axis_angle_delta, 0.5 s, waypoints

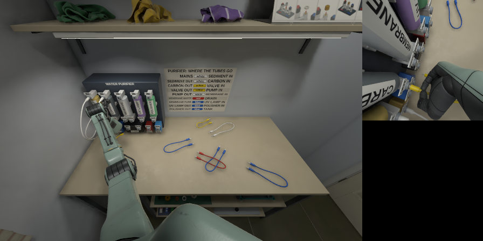R 765 -399 141, 78 -10 -62, -62 -28 -73, 0, tips 21 46 128, 25 62 130, 8 54 76, -14 50 68. Base. Head -63 43. Camera 66 -73 758, 33 -66 -68, -89 -45 0

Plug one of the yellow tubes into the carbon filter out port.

position: 0.9 -2.3 0.6; rotation: -0.43 -0.59 -0.69 0.2; gripper: 0.0; thumb: 0.6 2.7 -1.8; index: 0.6 -2.5 -2.0; middle: 0.0 0.0 0.0; ring: 0.0 0.1 -0.1
base: 0.0 0.0 0.1
head: 0.1 0.0
